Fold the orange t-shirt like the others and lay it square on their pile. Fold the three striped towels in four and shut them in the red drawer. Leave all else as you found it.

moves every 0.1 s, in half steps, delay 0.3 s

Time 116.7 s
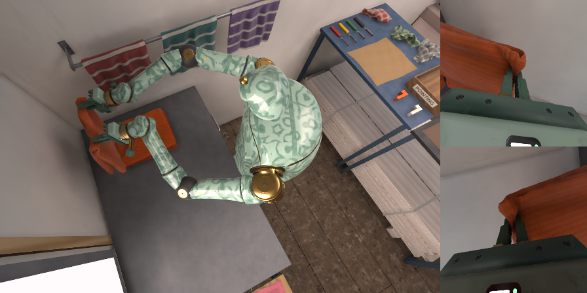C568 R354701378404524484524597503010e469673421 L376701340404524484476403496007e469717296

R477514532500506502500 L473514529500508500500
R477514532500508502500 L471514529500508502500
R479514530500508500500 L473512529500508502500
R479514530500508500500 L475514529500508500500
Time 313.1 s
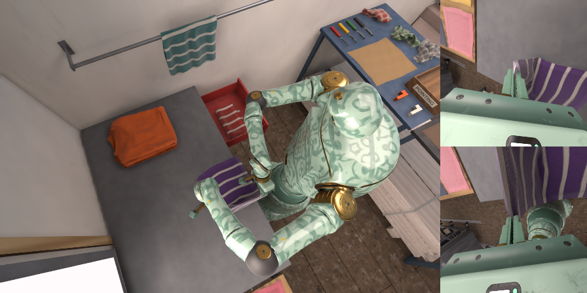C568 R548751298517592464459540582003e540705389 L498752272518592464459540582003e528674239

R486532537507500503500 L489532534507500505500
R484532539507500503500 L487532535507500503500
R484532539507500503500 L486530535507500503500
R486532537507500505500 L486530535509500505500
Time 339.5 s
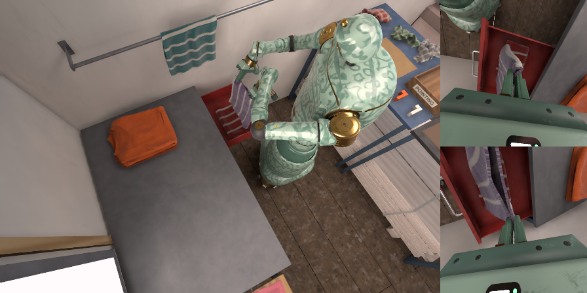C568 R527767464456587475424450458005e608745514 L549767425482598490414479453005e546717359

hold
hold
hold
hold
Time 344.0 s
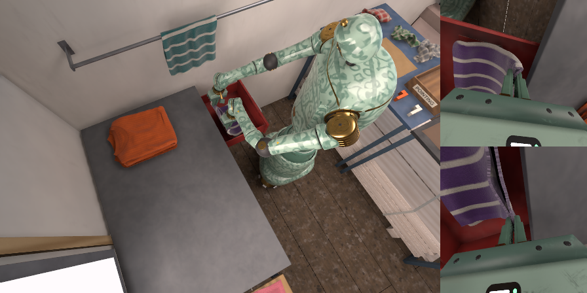C568 R492800445481598491413479456005e571736472 L512800405485599492412483455005e553734345

R524522513 L522522514498502502500
R524522515498502502500 L524520515
R526520515 L526520515500502502500
R526518515498500502500 L524518513498502504500
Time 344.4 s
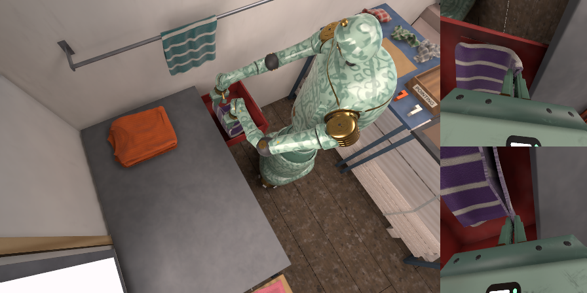C568 R496805447481598490413478457005e575741476 L516805407483598491412481456005e555736348

R526518515498502502500 L526516513
R528518515498502502500 L526516515
R528516515498502502500 L526516515498502502500
R528516517 L526516513498502504500
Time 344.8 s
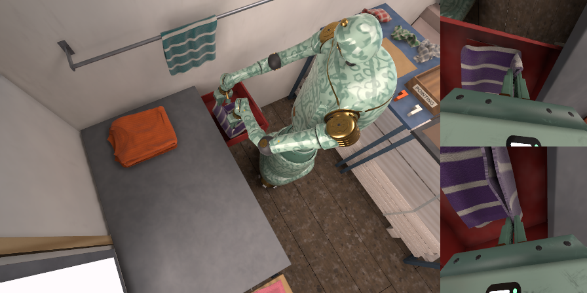C568 R502809451478597489413476458005e581745481 L522810410481598491412479457005e557739350

R528516515498502502500 L526516515
R528516515 L526516515500502502500
R528518517500500502500 L526516515498502502500
R528518515500500502500 L526516513498502502500
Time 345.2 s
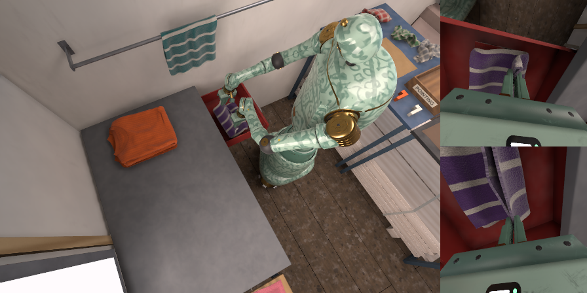C568 R508813454477597488413474459005e587749486 L527814414479597490412477458005e560741352

R528516515498502502500 L526516515
R526516515498502502500 L526516515500500502500
R526516517 L528516513498502502500
R528516515498502502500 L528516515498502502500
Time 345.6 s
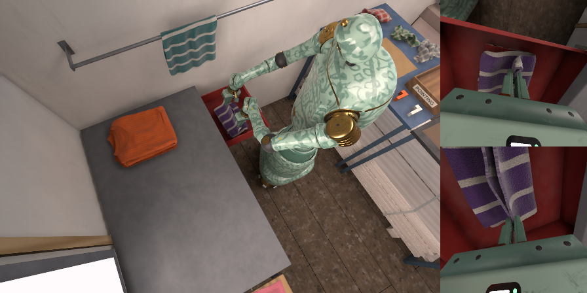C568 R514817457475596488413472459005e593752491 L532817417478597490412475459005e562744355

R528516515 L526516515
R528516517 L526516515500502502500
R526514515500500502500e529510511 L526514513500502504500
R517510508 L515508508
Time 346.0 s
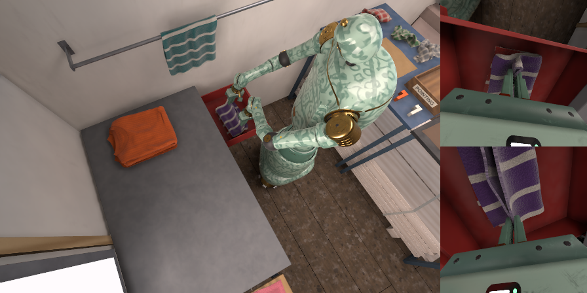C568 R520820460473596488413470461005e599753494 L538821420476597489412474460005e565746359

L506502503
R500498502500502500500
hold
hold
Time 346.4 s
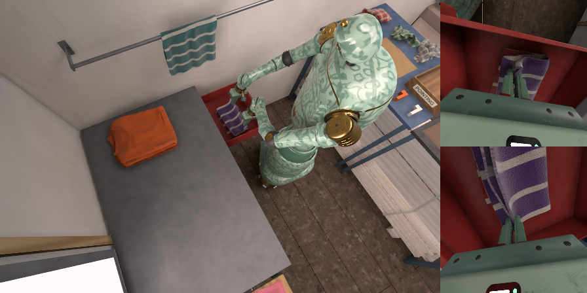C568 R523823462472595488413470460005e603755496 L541823422475596489412472461005e567747360

R500500500500500500513 L500498500498500500513
hold
L500500500500500500500
hold
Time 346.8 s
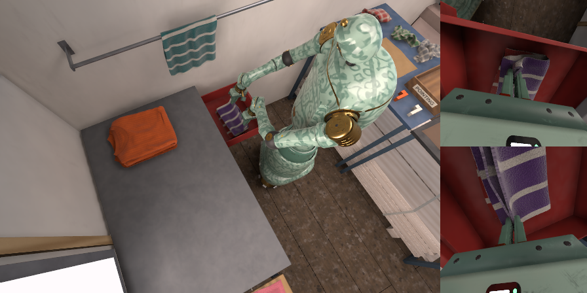C568 R523823463472595488413470461013e604755496 L541823422475596489412472461018e567747360

hold
hold
R515496506503498492500 L517494508503498494500
R529494511508496483500 L534490514506498485500
R530490513510496481500 L534484514506498485500
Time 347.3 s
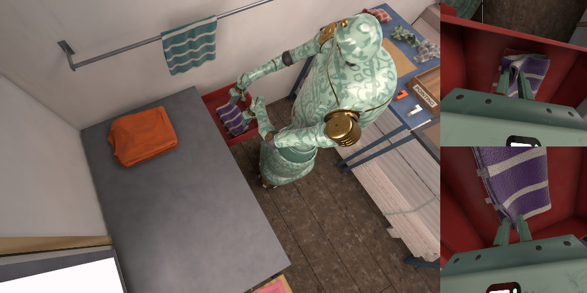C568 R523823463472595488413470461018e603755496 L541823422475596489412472461018e567747360

R523484509508498483500 L525480511507498487500
R517474508507498487500 L517472510507498487500
R513468507505498489505 L513466507505498487505e485490490
R504468504505500489500 L506466503505498491500
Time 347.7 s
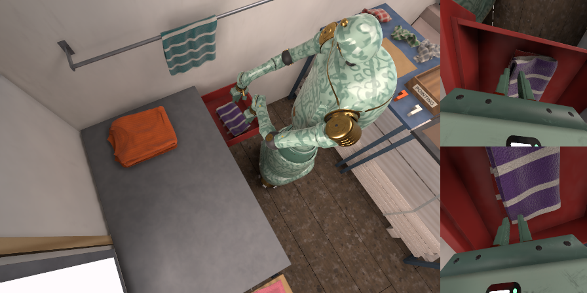C568 R529820465485599493411483458018e602754497 L548820425485599493411483458018e568748359

R498470500503500492508 L498468498503498494503
R489472493503498494500 L489470493503498494500
R482472488503498494504 L483474490503500494504
R474476483503500494500 L476476487503500494500
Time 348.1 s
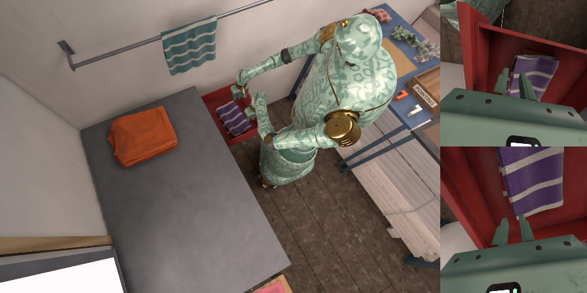C568 R530814466492600496410491457026e600752498 L549813425492600496410491457026e565746357

R470478483503500494500 L472478485501498494500
R480486488 L480486488
L494494497500500498500
hold
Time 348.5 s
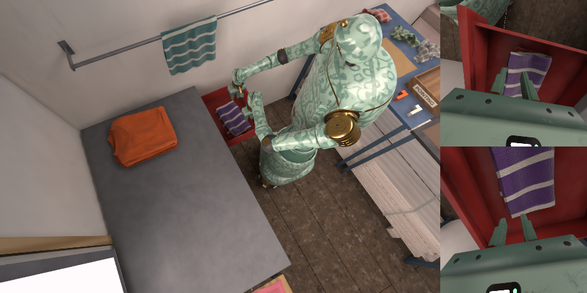C568 R525809463496600498410496456030e592750494 L544808423496600498410496456030e562744354

hold
R501518488498500502489 L491520505498500504489
R501536476499500506479 L483538512499500506479
R503544475497500506500 L485546512499500506500
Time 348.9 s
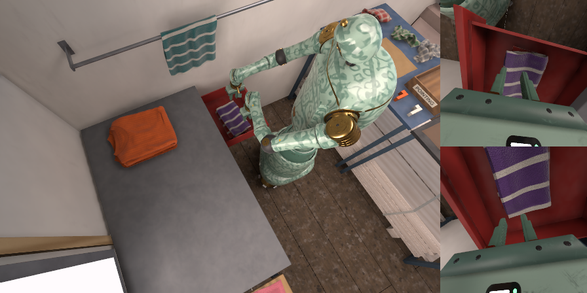C568 R524808462497600498410496456030e591749493 L543807422497600498410497456030e561743353

R502546482497500506500 L489546507497500506500
R501546490499500506500 L494548503497500506500
R500548496498500504500 L498548502
R500548500 L500548500500500504500
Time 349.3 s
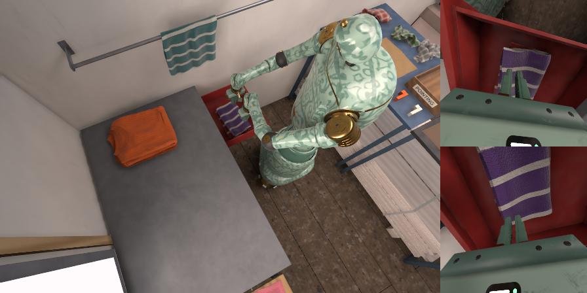C568 R524817458493600496411492456009e592752490 L540816425493600496411492456008e564745359

R500546500498500502503 L500546500500500502503
R500528500500500502503 L500528498500500502503
R500508500500500502496 L502508500500500502496
hold
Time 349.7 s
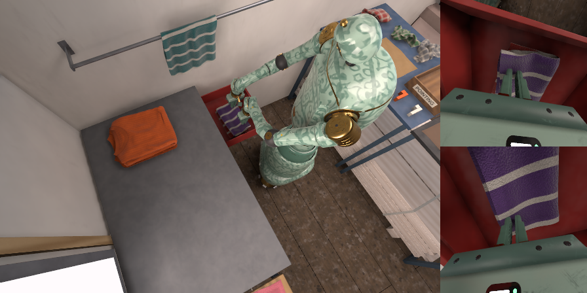C568 R524828457491599495411490456012e593753487 L540827425491599495411490456012e567747364

R500498500500500500497 L500500498500500500497
hold
R500500500500500500507 L500500500500500500507
hold
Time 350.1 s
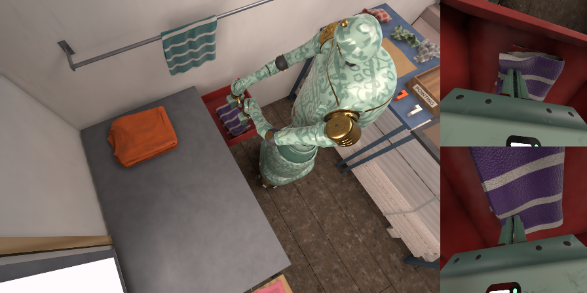C568 R524829458491599495411489456000e593753486 L540828425490599496411489456000e568747364

hold
hold
hold
R502504500 L502504500
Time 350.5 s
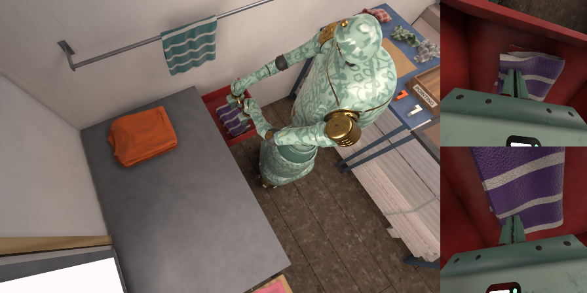C568 R524829458491599495411489456004e593753486 L540828425490599496411489456004e568747364

R502508500 L502508500
R500508498 L500510500
R500508500 L500510500
R500508500 L500510500
R500498500 L500498500
hold
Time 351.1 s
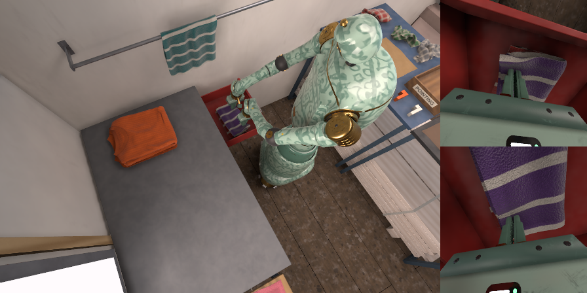C568 R524830457491599495411489456004e592753485 L540830425490599495411489456004e569747365

hold
hold
hold
hold
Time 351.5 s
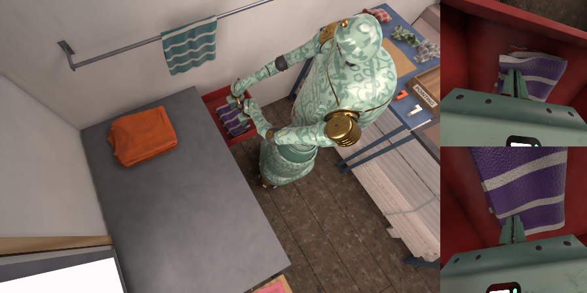C568 R524830457491599495411489456004e592753485 L539830425490599496411489456004e569747365

R496502498498500502500 L498500496
R492506497498500504500 L493502495498500502500
R487504493497500508500 L487502493495500507500
R483500492495500511500 L485500492495500509500
R481500490495500509500 L481498490495500511500
R477498489495500509500 L477498489495500511500
